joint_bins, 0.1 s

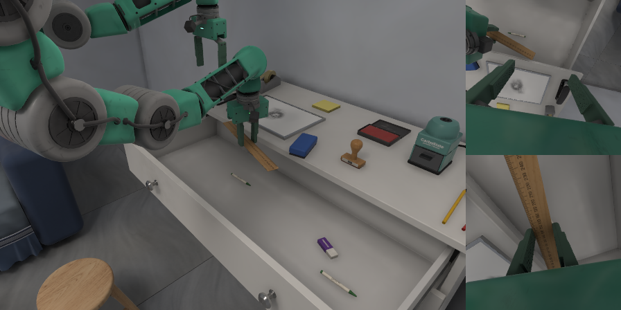R joints -18 12 40 42 141 116 85, 537 -57 161, 1 0 -100, -96 27 0, 33. L joints -12 9 81 18 126 140 138, 545 124 357, 0 0 -100, 0 100 0, 104. Torso joints 305. Camera -22 -666 648, 53 65 -54, 77 -64 -1

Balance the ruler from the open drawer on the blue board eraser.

135 135 128 125 126 133 129 0 128 128 128 128 128 128 128 255 128
